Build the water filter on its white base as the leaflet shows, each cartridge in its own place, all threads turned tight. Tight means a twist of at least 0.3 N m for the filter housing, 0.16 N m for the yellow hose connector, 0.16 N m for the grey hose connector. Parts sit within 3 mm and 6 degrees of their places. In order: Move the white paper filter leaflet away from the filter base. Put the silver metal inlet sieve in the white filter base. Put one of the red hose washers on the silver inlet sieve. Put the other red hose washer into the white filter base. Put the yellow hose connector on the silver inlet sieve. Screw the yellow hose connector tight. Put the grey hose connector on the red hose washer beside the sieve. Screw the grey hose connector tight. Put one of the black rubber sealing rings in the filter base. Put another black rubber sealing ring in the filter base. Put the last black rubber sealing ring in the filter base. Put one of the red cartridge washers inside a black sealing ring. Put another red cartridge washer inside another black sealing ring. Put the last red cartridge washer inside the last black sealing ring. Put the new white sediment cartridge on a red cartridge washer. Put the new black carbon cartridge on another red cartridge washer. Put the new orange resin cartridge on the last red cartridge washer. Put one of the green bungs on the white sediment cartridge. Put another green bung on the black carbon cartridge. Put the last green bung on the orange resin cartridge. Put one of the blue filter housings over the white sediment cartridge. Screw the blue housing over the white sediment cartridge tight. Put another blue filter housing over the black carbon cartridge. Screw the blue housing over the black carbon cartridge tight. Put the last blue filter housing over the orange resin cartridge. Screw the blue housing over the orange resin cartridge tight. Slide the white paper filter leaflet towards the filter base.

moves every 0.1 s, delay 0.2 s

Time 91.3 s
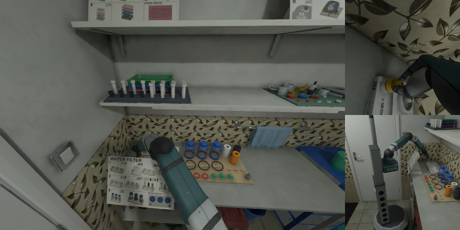C530 R434691415514595526417497556004t515534625i515560626m507545562e493587331

Rt501506498i501493498
Rt500502499i500498499
Rt500499500i500501500
Rt500497500i500503500
Rt500495500i499505500
Rt501485500i500516499m500499505
Rt501488500i500513500m500499504
Rt500492500i500508500m499498507
Ri500501500m499499507
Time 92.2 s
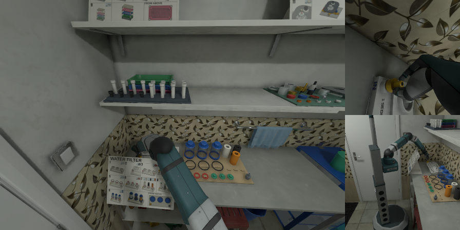C530 R434691415514595526417497556015t515526625i515568626m507545564e493587331

hold
R500500500500501501500m500501504
R500501500498503502500
R501501501496506503500m500500501
